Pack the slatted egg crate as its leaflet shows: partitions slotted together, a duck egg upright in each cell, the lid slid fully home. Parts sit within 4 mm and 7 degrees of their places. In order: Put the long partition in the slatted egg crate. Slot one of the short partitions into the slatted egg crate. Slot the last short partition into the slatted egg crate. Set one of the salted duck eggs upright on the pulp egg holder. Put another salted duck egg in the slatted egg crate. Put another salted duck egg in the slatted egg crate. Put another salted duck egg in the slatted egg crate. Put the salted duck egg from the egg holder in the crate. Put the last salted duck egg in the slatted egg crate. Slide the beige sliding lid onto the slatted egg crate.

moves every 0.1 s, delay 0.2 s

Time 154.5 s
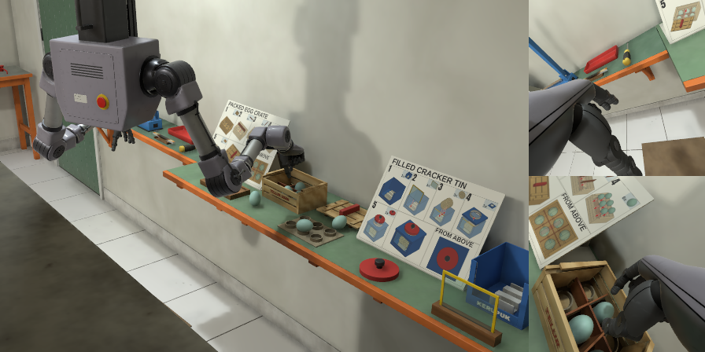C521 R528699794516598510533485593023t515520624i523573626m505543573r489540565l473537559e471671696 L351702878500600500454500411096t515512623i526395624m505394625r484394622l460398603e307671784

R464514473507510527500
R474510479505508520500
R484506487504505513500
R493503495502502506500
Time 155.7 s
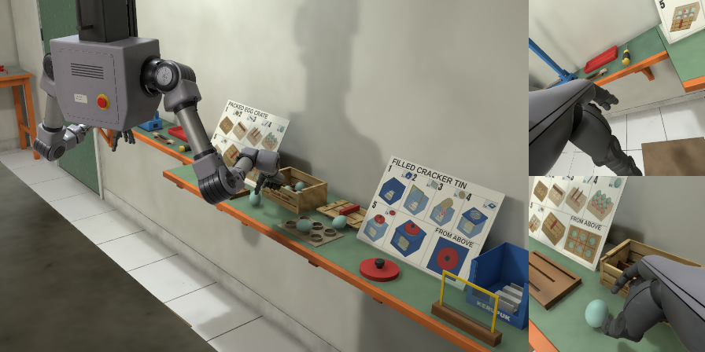C521 R499713779463588529560498580027t515518624i523576626m505543574r489540566l473537560e465665672 L351702877500600500454500411096t515512623i526395624m505394625r484394622l460398603e308671784

hold
hold
hold
Rt501502500i500498500
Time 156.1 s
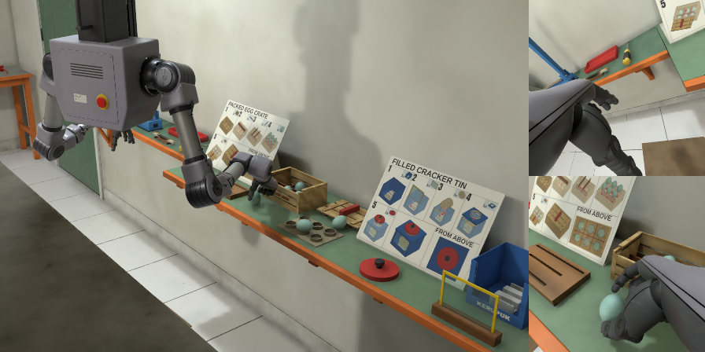C521 R495718782463589529560499580029t515516624i523578626m505543574r489540566l473537560e457671677 L351702878500600500454500411096t515512623i526395624m505394625r484394622l460398603e308671784

Rt500506500i499495500
Ri499495500
Rt500505500i500494500
Rt500504500i499494500
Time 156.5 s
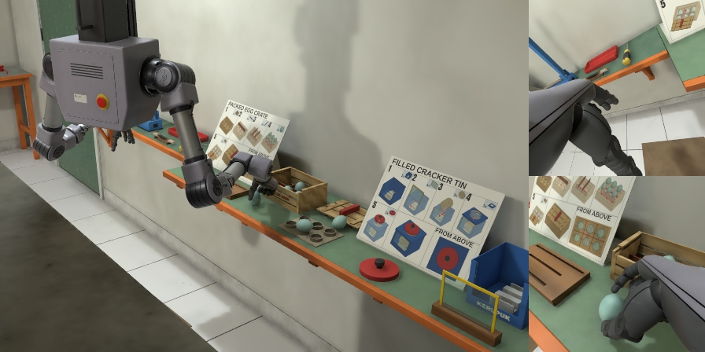C521 R495718782463589529560499580027t515518624i523576626m505543574r489540566l473537560e457671677 L351702877500600500454500411096t515512623i526395624m505394625r484394622l460398603e308671784

Rt500504500i499494500
Rt500501499i500497499
Rt501506499i500494498m500500499r500500499l500500499
Rt501511498i499490497m500500497r500500497l500500497
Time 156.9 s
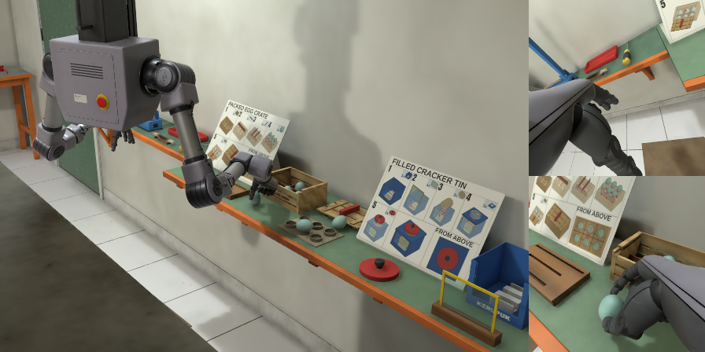C521 R495718782463589529560499580020t515522625i523571626m505543574r489540566l473537560e457671677 L351702877500600500454500411096t515512623i526395624m505394625r484394622l460398603e308671784

hold
R500498500t501511498i499490498m500500497r500500497
R500489501i499489498m500500497r500500497l500500498
R501477502501499500500t502511498m500500497l500500498
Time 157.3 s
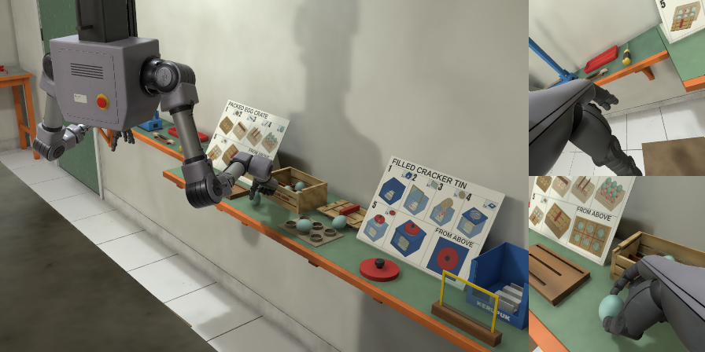C521 R495718782463589529560499580018t514523624i522569625m505544571r489540563l473537557e457671677 L351702877500600500454500411096t515512623i526395624m505394625r484394622l460398603e308671784

R506465505500498500500i499489497m500500497r500500497l500500498
R512458510499496500500t503512498m500500497r500501497l500500498
R522462521498491500500m500500497l500501498
R531469531498487500500m500500497r500501498l500501498
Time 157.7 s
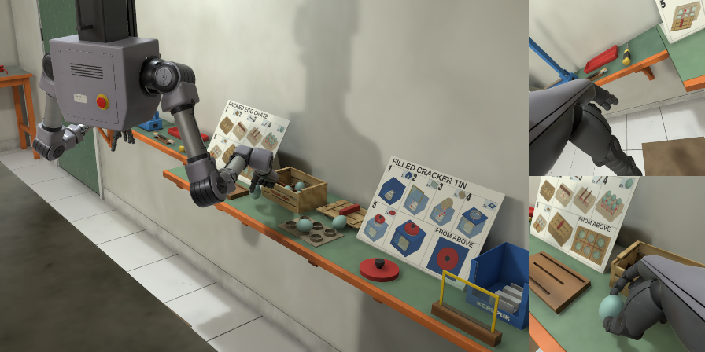C521 R496709783463589528558498581018t514523624i522569626m505544568r489540560l473537555e462668676 L351702877500600500454500411096t515512623i526395624m505394625r484394622l460398603e307671784

R535475535499485501500
R533480533501485501500
R526490526502487500500m500501499r500501499l500501499
R518498518502490500500
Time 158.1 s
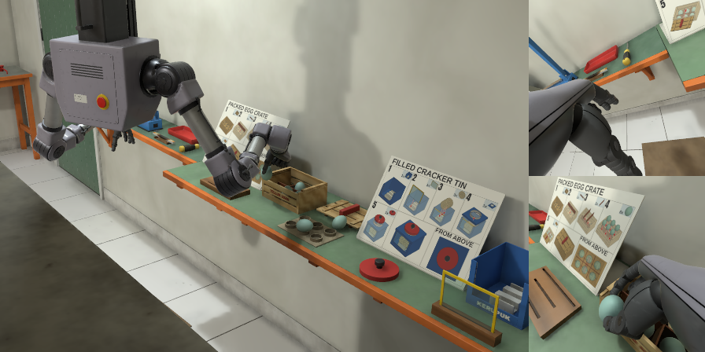C521 R505696792460589521546500589018t514523624i522569626m505544564r488541557l473538553e480664690 L351702877500600500454500411096t515512623i526395624m505394625r484394622l460398603e308671784

R509501510
R503500503501499500500
Rr500501499l500501499
hold
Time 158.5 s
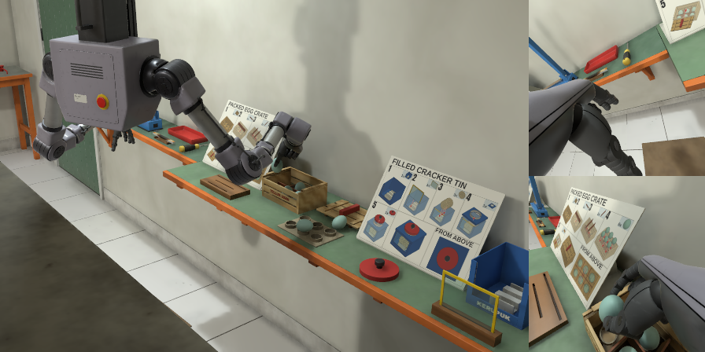C521 R516692803455588515529498596019t514523624i522569626m505545563r488542556l472539552e486662705 L351702878500600500454500411096t515512623i526395624m505394625r484394622l460398603e308671784

R500503500
R500514500
R500527500
R499534500
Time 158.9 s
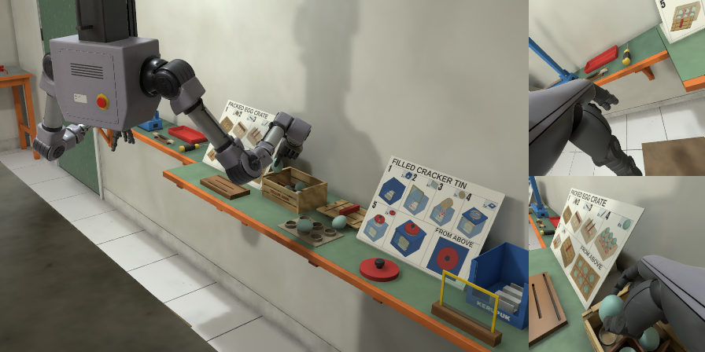C521 R516693803456588516529498596019t514523624i522569626m505545563r488543555l472540551e486662704 L351702877500600500454500411096t515512623i526395624m505394625r484394622l460398603e308671784

R500535501
R500532500
R500527500
R500520500
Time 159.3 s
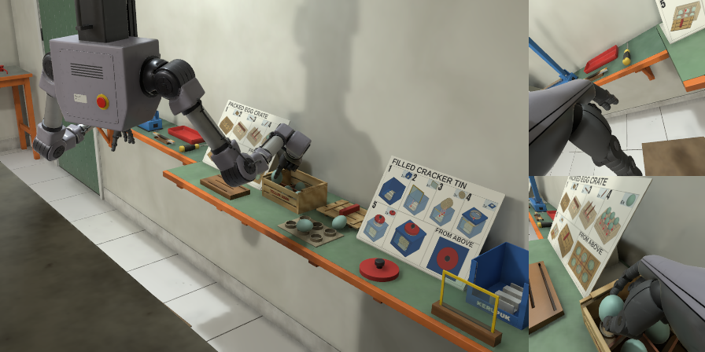C521 R516707803455588516529498596019t514523624i522569626m505545563r488543555l472540551e482666707 L351702877500600500454500411096t515512623i526395624m505394625r484394622l460398603e308671784

R500512500
R500506500
hold
hold
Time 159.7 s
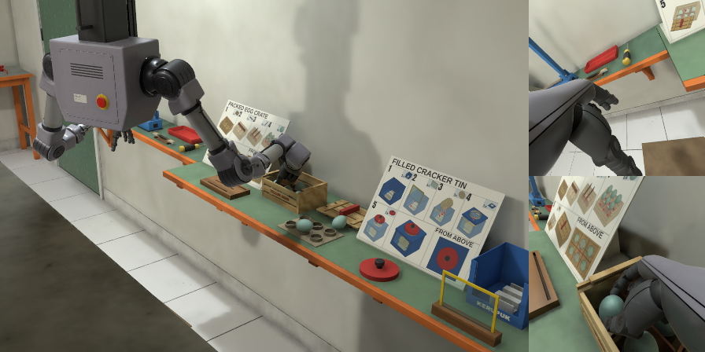C521 R516716803455588516530498596019t514523624i522569626m505545563r488543555l472540551e479667710 L351702877500600500454500411096t515512623i526395624m505394625r484394622l460398603e308671784

Rt502509498i499492498
Rt501503499i500497499
Rt500499500i500501500
hold
Rt500499500
Rt500499500i500501500
Rt500497500i500502500
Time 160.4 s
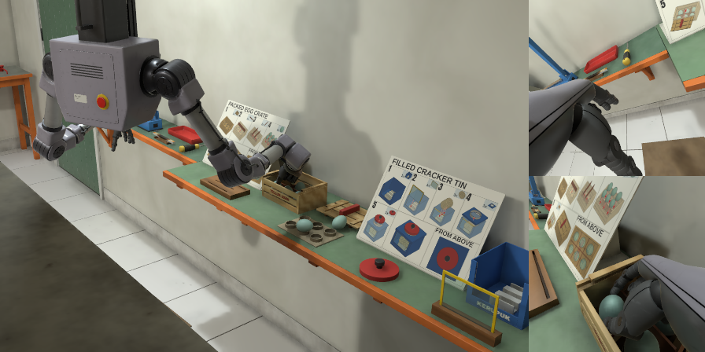C521 R516716803456588516530498595021t514521624i523571626m505545563r488543555l472540551e479667710 L351702877500600500454500411096t515512623i526395624m505394625r484394622l460398603e308671784

Rt500498500i500502500
R500498500
R500489500
R500479500
R500470500
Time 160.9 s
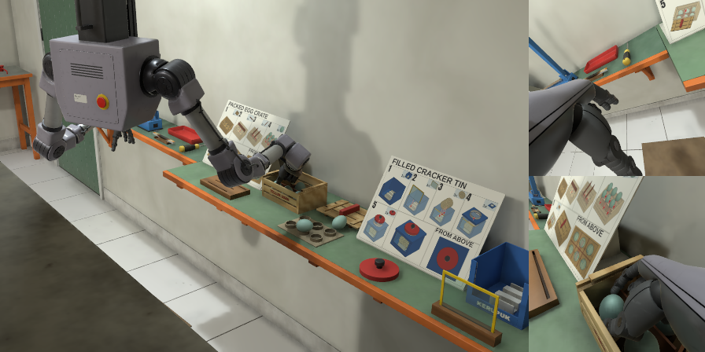C521 R516716803456588516530498595024t514520624i523573626m505545563r488543555l472540551e479667710 L351702877500600500454500411096t515512623i526395624m505394625r484394622l460398603e308671784

R501464500m500499504r500498504l500499503
R501468501t501500500m500500506r500497506l500499504
R500476501m500500506r500498507l500499504
R499488501t501501500m500500506r500499506l500499505
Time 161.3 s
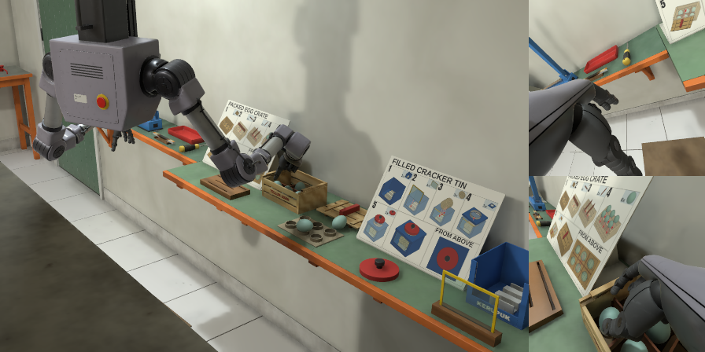C521 R516704803456588516530498595024t514519624i523573626m505544564r488543556l472540551e482665706 L351702877500600500454500411096t515512623i526395624m505394625r484394622l460398603e307671784

R500496500m500499505r500500504
Rr500500503l500499504
Rm500500502
B499499499
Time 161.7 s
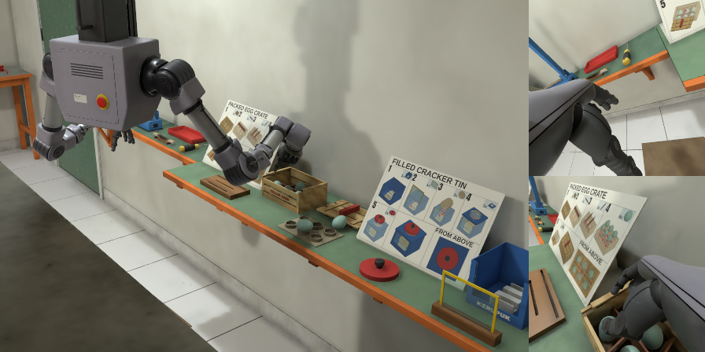C521 R516697803456588516530498595023t515520624i523573626m505544572r489540564l473538557e484664706 L351702877500600500454500411096t515512623i526395624m505394625r484394622l460398603e307671784

B493496489
B483490472
B472485456
B466482448
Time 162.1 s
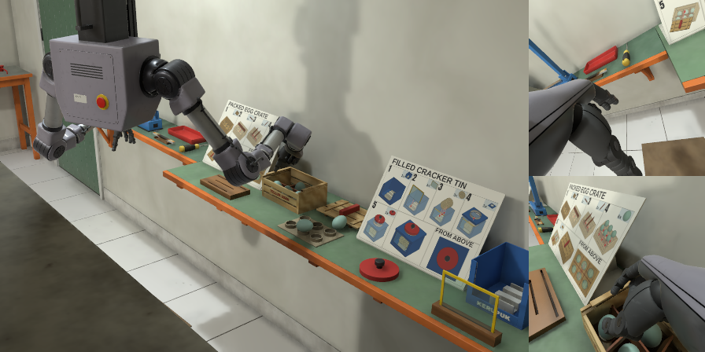C521 R517697801456588516531498595023t515520624i523573626m505544574r489541566l473538560e484664703 L353702877500600500453500412096t515512623i526395624m505394625r484394622l460398603e308671783

B467482448
B474486458
B486492477
hold
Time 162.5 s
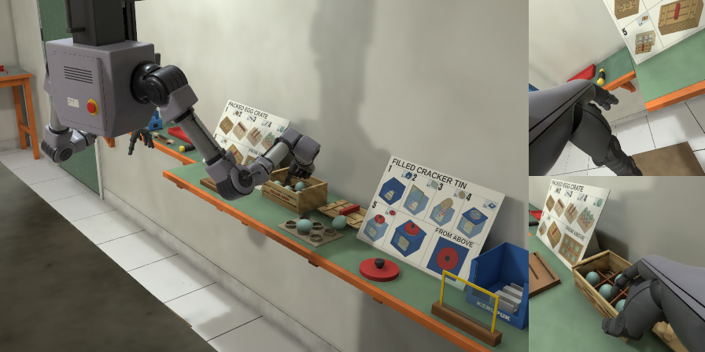C521 R526697763459588522544498590023t515520624i523573626m505544574r489541566l473538560e480664672 L376703863500600500440500420096t515512623i526395624m505394625r484394622l460398603e318671778

hold
hold
hold
hold
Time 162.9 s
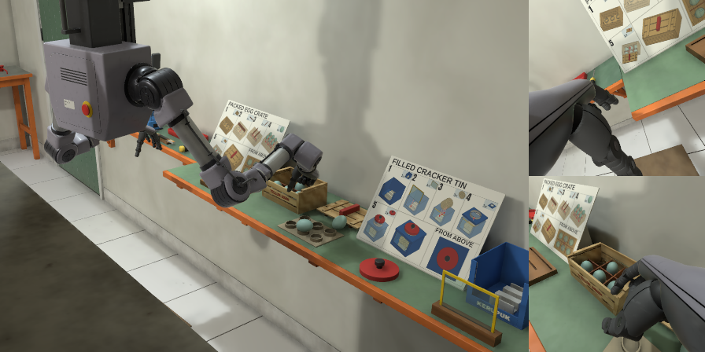C521 R528697754460588525548498588023t515520624i523573626m505544574r489541566l473538560e478664664 L382702860500600500437500422096t515512623i526395624m505394625r484394622l460398603e320671776

hold
hold
R506503490500501503500t500497500i500503500
R513508479500503506500t500495500i500505500
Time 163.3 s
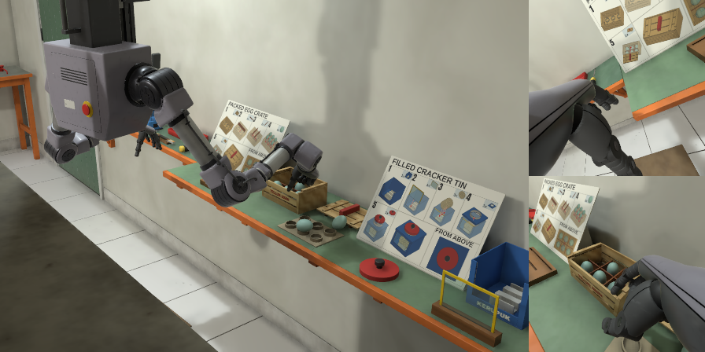C521 R528697754460588524548498588023t515520624i523573626m505544574r489541566l473538560e478664665 L381702860500600500437500422096t515512623i526395624m505394625r484394622l460398603e320671776

R520512468500504508500
R524514461500504510500i500502500
R527516456499505512500
R528517455499506512500
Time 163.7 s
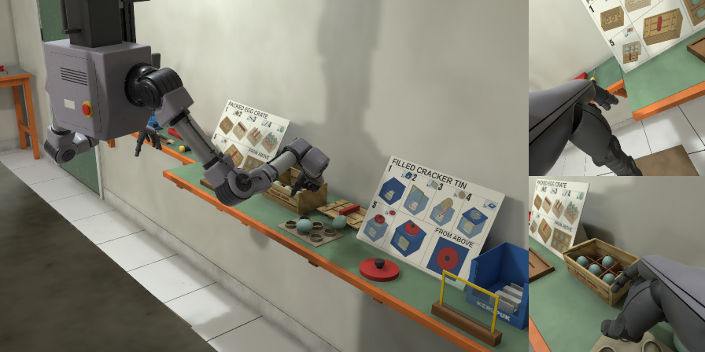C521 R533700746454585526551502586029t515516624i523577626m505544574r489541566l473538560e482659659 L381702860500600500437500422096t515512623i526395624m505394625r484394622l460398603e320671776

R527516457500506512500
R526515459500505511500
R520512469499503508500
R513509478499502506500
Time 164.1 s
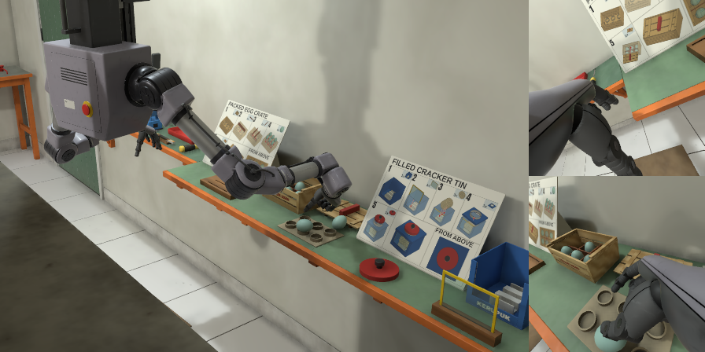C521 R544707726441575530557512581030t515515624i523578626m505544574r489541566l473538560e489651655 L381702860500600500437500422096t515512623i526395624m505394625r484394622l460398603e320671776

R506505489
hold
hold
hold
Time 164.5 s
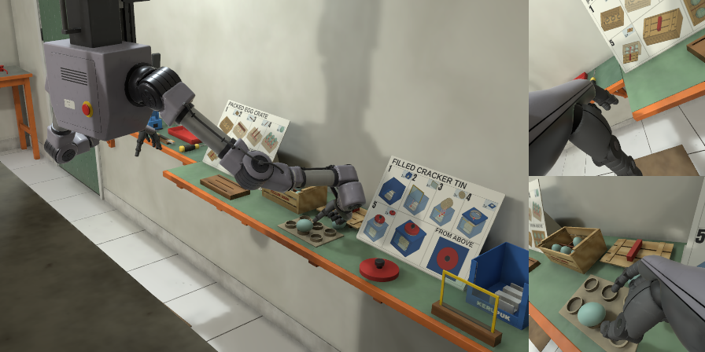C521 R550710716435569532558517579030t515515624i523578626m505544574r489541566l473538560e494647660 L382702860500600500437500422096t515512623i526395624m505394625r484394622l460398603e320671776

hold
R500500500500501500500
R495506503
R486517507499500500500
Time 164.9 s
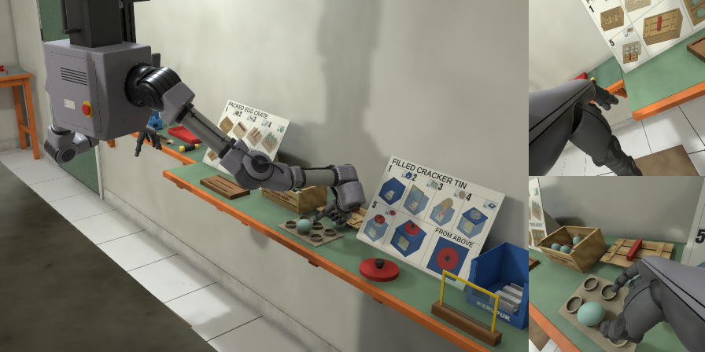C521 R550711716436570532558518579030t515515624i523578626m505544574r489541566l473538560e494648660 L382702860500600500437500422096t515512623i526395624m505394625r484394622l460398603e320671776

R479523511
R480521511
R486515508
R494507504
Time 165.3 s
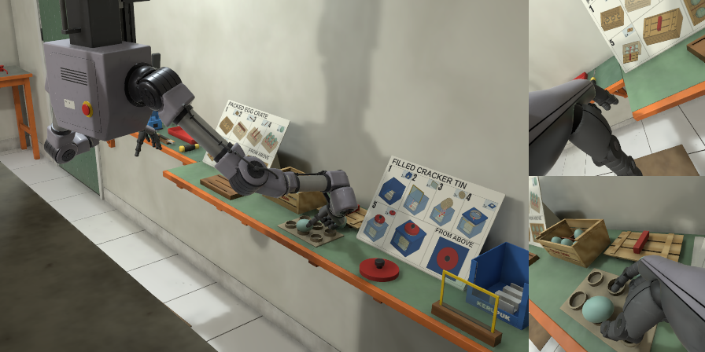C521 R544718720436570531558518579030t515515624i523578626m505544574r489541566l473538560e491651660 L381702860500600500437500422096t515512623i526395624m505394625r484394622l460398603e320671776

R499501501
hold
hold
Rt500504500i500496500
Rt500506500i499495500
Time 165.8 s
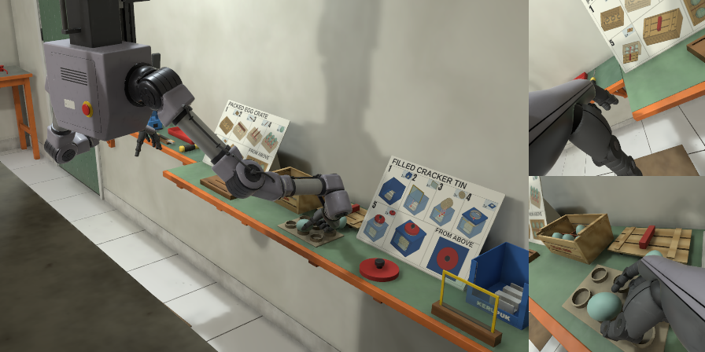C521 R541720721436570531559518579030t515515624i523578626m505544574r489541566l473538560e488654660 L382702860500600500437500422096t515512623i526395624m505394625r484394622l460398603e320671776

Ri500495500
Rt500505500i500495500
Rt500504500i500495500
Rt500504500i500495500
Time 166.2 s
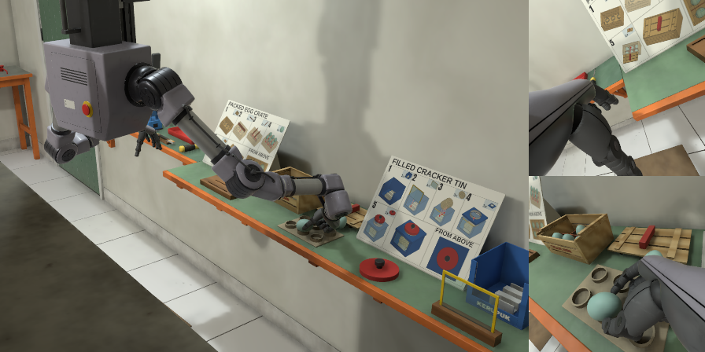C521 R541720721436570531559518579022t515521624i523572626m505544574r489541566l473538560e488654660 L381702860500600500437500422096t515512623i526395624m505394625r484394622l460398603e320671776

Rt500501500i500498500
Rt501505499i500494499m500500499r500500499l500500499
Rt501510498i499490497m500500497r500500497l500500497
Rt501511497i499488496
R500493500t501513497i499487496m500500497r500500497
R500481500i499488497m500500497r500500497l500500498
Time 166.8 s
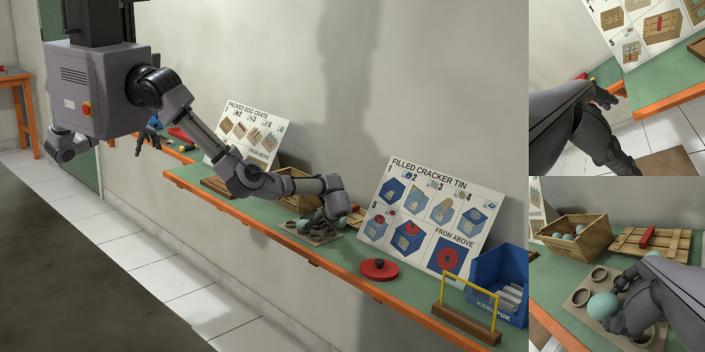C521 R541720721436570531559518579018t515523624i522569626m505544572r489541564l473538558e488654660 L381702860500600500437500422096t515512623i526395624m505394625r484394622l460398603e320671776

R502470507499498496500m500500497l500500498
R506462520498496489500t503513498m500500497r500500497l500500498
R509463535496494481500m500500497l500500498
R511472544495492475500m500500497r500501497l500501498
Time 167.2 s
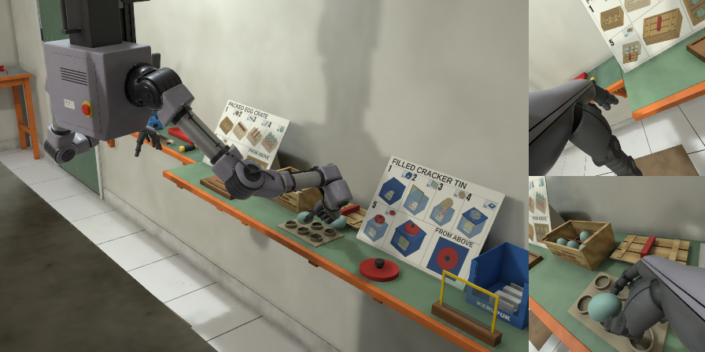C521 R542713722437572530558518579018t513523624i522568625m505544569r489541561l473538555e488652655 L381702859500600500437500422096t515512623i526395624m505394625r484394622l460398603e320671776

R511478549495491471500
R511480551494491470500m500500497r500501498l500501498
R509481552494491469500
R506484552494491469500
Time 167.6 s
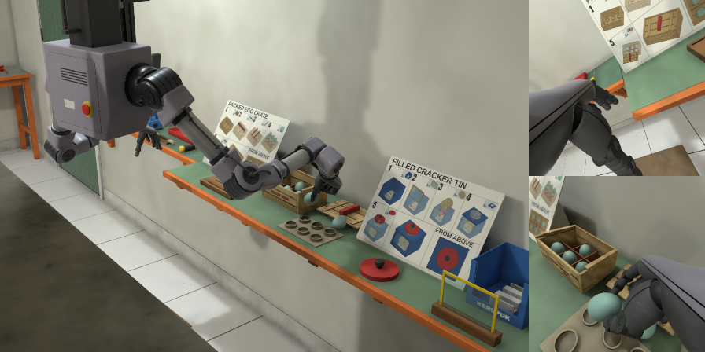C521 R548700742469593517551502586018t514523624i522569625m505544565r488541557l473539553e487656662 L381702860500600500437500422096t515512623i526395624m505394625r484394622l460398603e320671776

R501488552494491470500m500501499r500501499l500501499
R496492551493491470500
R491494552493491470500
R486498550494491471500
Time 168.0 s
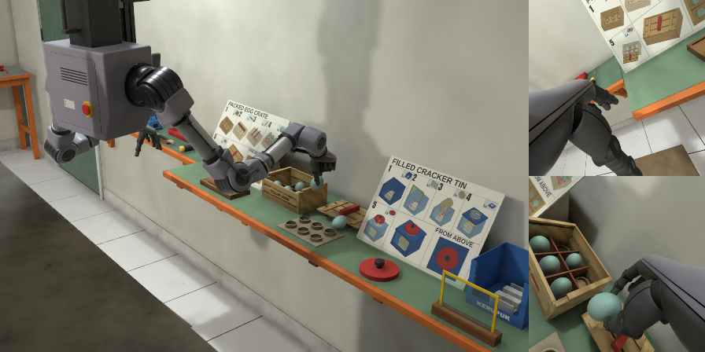C521 R552693764512599507537489592018t514523624i522569625m505544563r488542556l472540551e478664686 L382702860500600500437500422096t515512623i526395624m505394625r484394622l460398603e320671776

R485500543495492474500
R487502531495494481500
R492502520497496488500
R497501509499499494500
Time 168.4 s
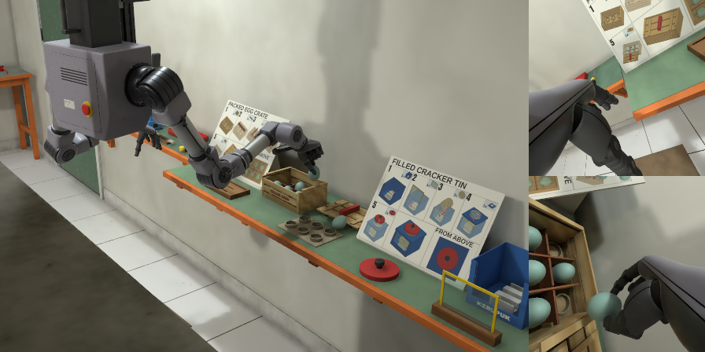C521 R548691783549587502521486597018t514523624i522569625m505545563r488543556l472540551e463667706 L381702860500600500437500422096t515512623i526395624m505394625r484394622l460398603e320671776

hold
R499501500500500500500
hold
hold
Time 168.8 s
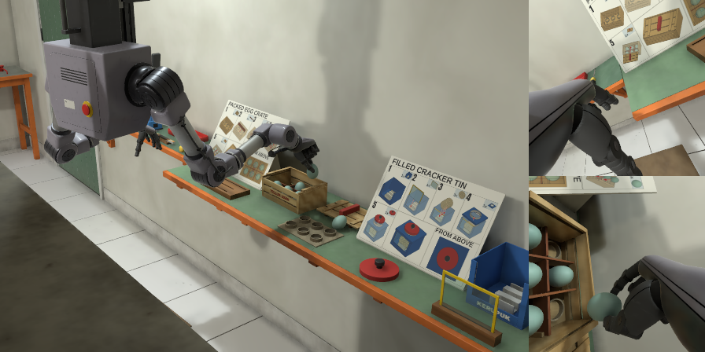C521 R547692787556583501518486597018t514523624i522569625m505545563r488543556l472540551e458667711 L381702860500600500437500422096t515512623i526395624m505394625r484394622l460398603e320671776

hold
R500500501
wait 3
R499514501
R499528501
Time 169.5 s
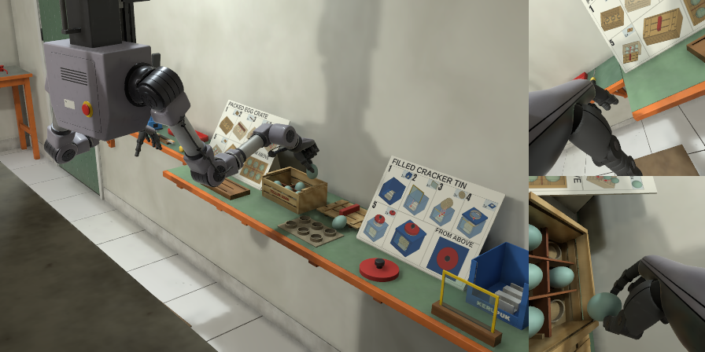C521 R547692787555583502518486597018t514523624i522569625m505545563r488543556l472540551e458667711 L381702860500600500437500422096t515512623i526395624m505394625r484394622l460398603e320671776

R499534500
R500533500
R500532500
R499527500
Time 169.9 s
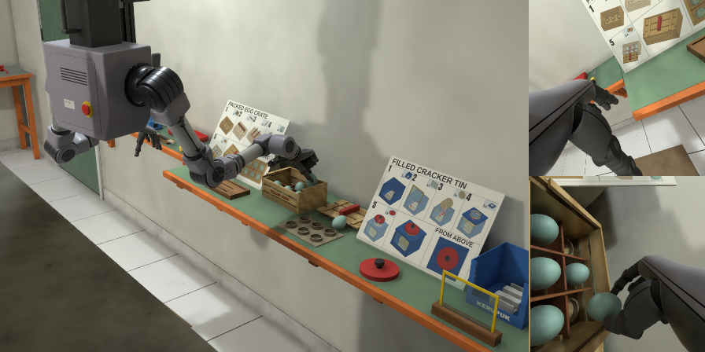C521 R547701787555583501518486597018t514523624i522569625m505545563r488543556l472540551e457668710 L381702860500600500437500422096t515512623i526395624m505394625r484394622l460398603e320671776

R499520500
R500513500
hold
R500501500
